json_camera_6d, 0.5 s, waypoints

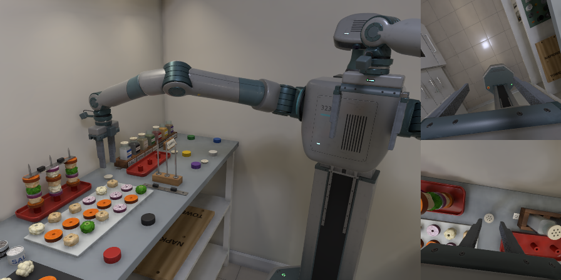R -425 93 1213, -2 94 33, 35 -30 89, 51. L 389 -4 757, -2 95 33, -80 -21 56, 128. Base. Camera 563, 2 -95 -32
{"right": {"position": [-0.425, 0.093, 1.213], "rotation": [-0.937, -0.128, 0.324, 0.348, -0.304, 0.887], "gripper": 0.051}, "left": {"position": [0.389, -0.004, 0.757], "rotation": [-0.600, 0.249, -0.760, -0.800, -0.211, 0.562], "gripper": 0.128}, "base": [0.000, 0.000, 0.000]}

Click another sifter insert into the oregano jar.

{"right": {"position": [-0.428, 0.144, 1.225], "rotation": [-0.937, -0.129, 0.324, 0.348, -0.297, 0.889], "gripper": 0.051}, "left": {"position": [0.390, -0.004, 0.757], "rotation": [-0.600, 0.249, -0.760, -0.800, -0.212, 0.561], "gripper": 0.128}, "base": [0.000, 0.000, 0.000]}
